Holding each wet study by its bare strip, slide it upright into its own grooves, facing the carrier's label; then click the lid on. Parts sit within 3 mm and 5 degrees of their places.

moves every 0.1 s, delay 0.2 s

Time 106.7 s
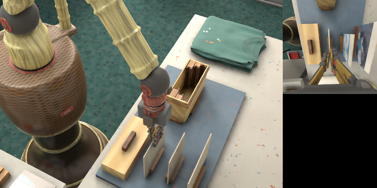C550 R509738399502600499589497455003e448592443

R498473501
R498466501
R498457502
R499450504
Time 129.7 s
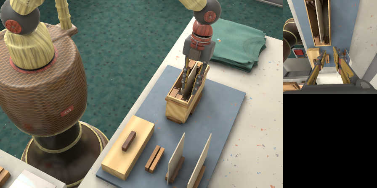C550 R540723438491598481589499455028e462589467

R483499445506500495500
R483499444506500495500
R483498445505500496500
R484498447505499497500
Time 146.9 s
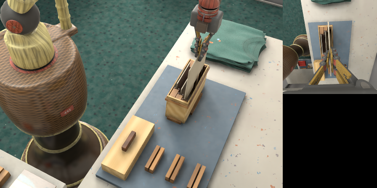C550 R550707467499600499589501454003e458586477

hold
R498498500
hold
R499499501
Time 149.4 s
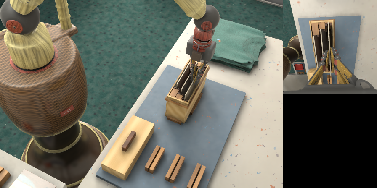C550 R550735466499600500589500454010e469597475

R472466477
R462481468
R456495463
R456499461
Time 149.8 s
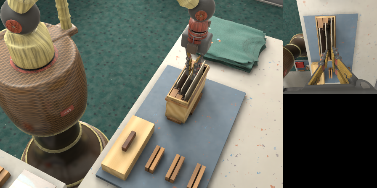C550 R540723458500600500589500454010e458588472

R455499462
R455499462
R455498462
R455498461500499500500
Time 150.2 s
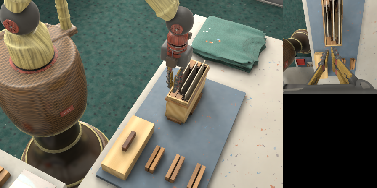C550 R521723441500600500589500454010e447583466

R454499461
R455500461
R456506463
R458515464
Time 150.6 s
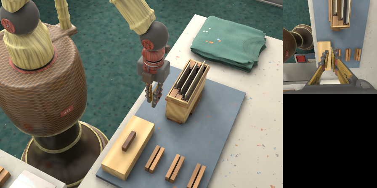C550 R503723425501600501589500455010e437579460

R464527469
R473538477
R483541486
R492533493
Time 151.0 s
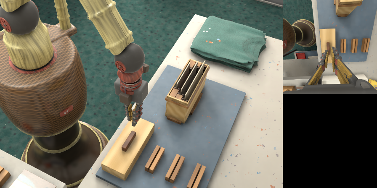C550 R489734412501600501589500455010e436582452

R497520498
hold
R498501501
hold
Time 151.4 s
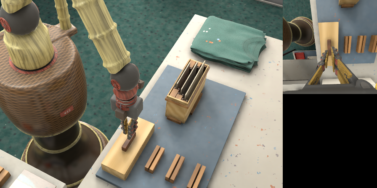C550 R487744411500600501589500455010e440587447

hold
hold
hold
hold
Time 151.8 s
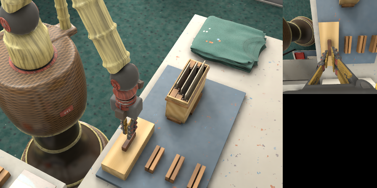C550 R487744411500600501589500455010e440587447

R500498500
hold
R499499500
hold
R498499500500500500526
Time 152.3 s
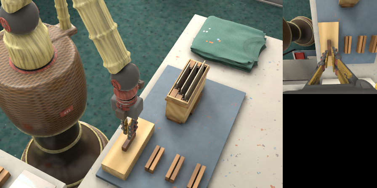C550 R487744411500600501589500455010e441587447

R498502500
R498507501
R498512501
R499514500
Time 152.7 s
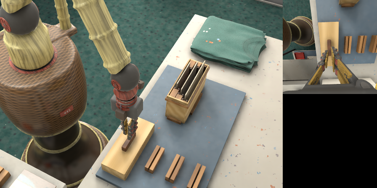C550 R487745411500600501589500455010e441588446

R499517500
R499518500499500499500
R498517501
R498515501
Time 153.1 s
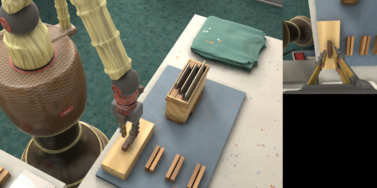C550 R487752411500600501589500455033e445593443

R498511500500500500500
R499508500
hold
hold
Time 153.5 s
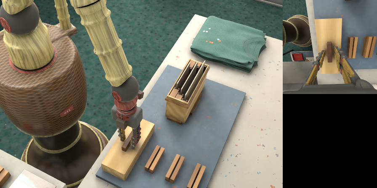C550 R487758411500600500589500455036e448596441

hold
R499499500
R499499500500500500464
hold
hold
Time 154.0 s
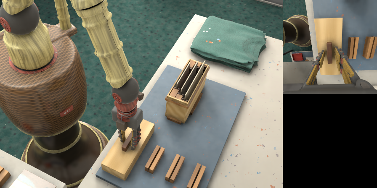C550 R487759411500600500589500455036e449596441

hold
hold
hold
hold
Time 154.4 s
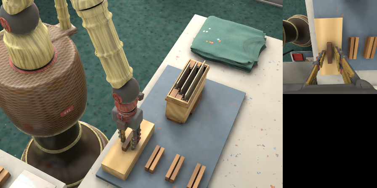C550 R487759411500600500589500455029e449596441

hold
hold
hold
R499497500
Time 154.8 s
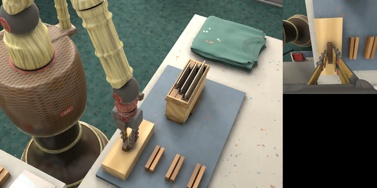C550 R487759411500600500589500455018e449596441

R499490500
R498481500
R498472500
R498465500
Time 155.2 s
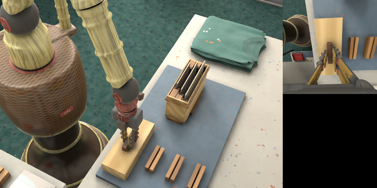C550 R487757411500600500589500455017e447594442

R499455500
R499447500
R499444500
R499443501
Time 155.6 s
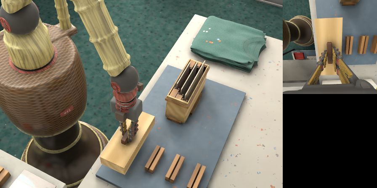C550 R487742411500600500589500455017e437584450

R500443502
R504446505
R515458516
R527472527
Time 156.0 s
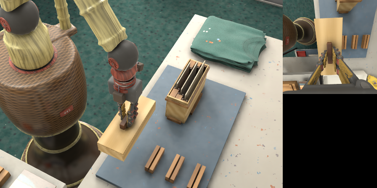C550 R487719412500600500589500455017e426576459

R535486536
R539495538
R539499539
R537499539
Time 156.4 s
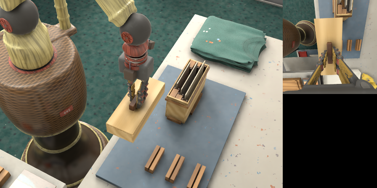C550 R499709423499600499589500455017e428575465

R537498540
R537499540
R538499539501501499500
R539500539
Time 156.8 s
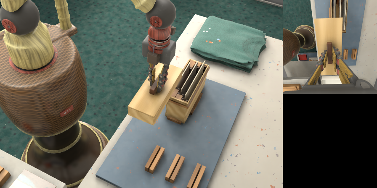C550 R515709439499600499589500455017e437577469

R539499539
R538499539
R538500539
R535505537
